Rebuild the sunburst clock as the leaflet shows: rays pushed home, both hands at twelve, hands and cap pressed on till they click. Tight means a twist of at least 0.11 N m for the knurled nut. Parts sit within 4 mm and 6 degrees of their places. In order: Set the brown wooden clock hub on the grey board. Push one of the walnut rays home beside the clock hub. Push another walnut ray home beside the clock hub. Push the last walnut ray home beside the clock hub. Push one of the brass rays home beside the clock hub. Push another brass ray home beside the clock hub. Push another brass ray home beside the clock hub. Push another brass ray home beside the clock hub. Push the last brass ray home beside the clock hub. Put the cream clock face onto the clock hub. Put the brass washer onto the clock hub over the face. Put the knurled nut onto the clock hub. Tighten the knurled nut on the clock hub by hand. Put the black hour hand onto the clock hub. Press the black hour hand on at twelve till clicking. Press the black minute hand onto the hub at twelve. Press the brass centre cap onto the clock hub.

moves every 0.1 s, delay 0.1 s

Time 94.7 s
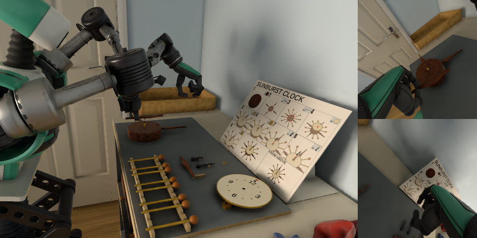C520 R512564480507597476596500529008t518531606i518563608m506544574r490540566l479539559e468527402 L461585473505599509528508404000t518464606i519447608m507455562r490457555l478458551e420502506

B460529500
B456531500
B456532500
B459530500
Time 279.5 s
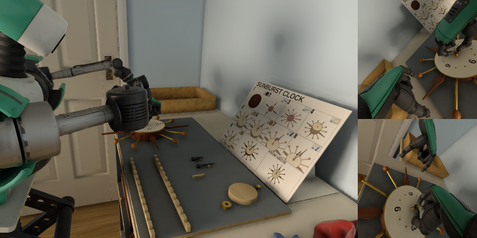C520 R472598503507600503522495597003t517534607i518558608m506544568r490541560l479540554e472548393 L459592541500600500400500496062t515506624i515401625m506457574r490460566l478461560e357557515

hold
R499502500
R499504500
R499506500
R500506500
R500506499
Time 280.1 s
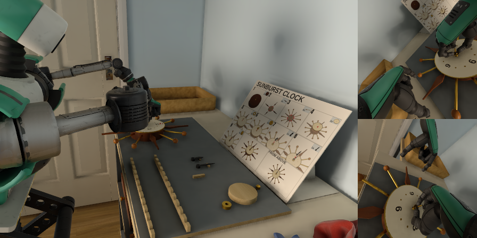C520 R472600503507600503522495597003t517534607i518558608m506544568r490541560l479540554e472549394 L459592541500600500400500496062t515506624i515401625m506457574r490460566l478461560e357557515

R500506499e500508500
Re500508499
hold
R500500500
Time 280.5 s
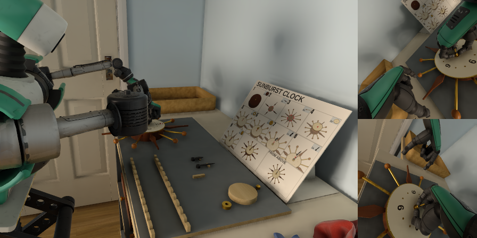C520 R472602503507600503522495597003t517534607i518558608m506544568r490541560l479540554e472551393 L459592541500600500400500496062t515506624i515401625m506457574r490460566l478461560e357557515

hold
hold
Rt500501499
Rt500501500i500499500
Rt500499500i500501500
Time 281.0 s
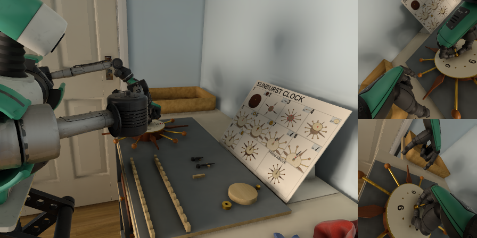C520 R472602503507600503522495597003t517534607i518558608m506544568r490541560l479540554e472551394 L459592541500600500400500496062t515506624i515401625m506457574r490460566l478461560e357557515

Rt500499500i500502500
Rt500497500i500503500
Rt500497500i499503500
Rt500494500i499507500m500500501r500500501l500500501
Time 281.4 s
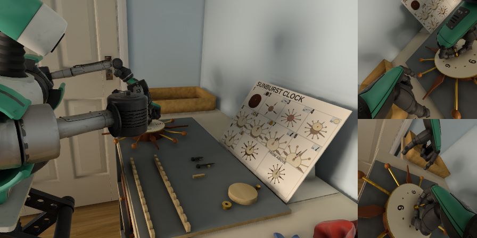C520 R472602503507600503522495597005t517532607i518560608m506544568r490541560l479540554e472551394 L459592541500600500400500496062t515506624i515401625m506457574r490460566l478461560e357557515

Rm500499503r500500502l500500502
Rm500499504r500499503l500500503
Ri500501500m500500504r500499503
R499498500m500500503r500499503
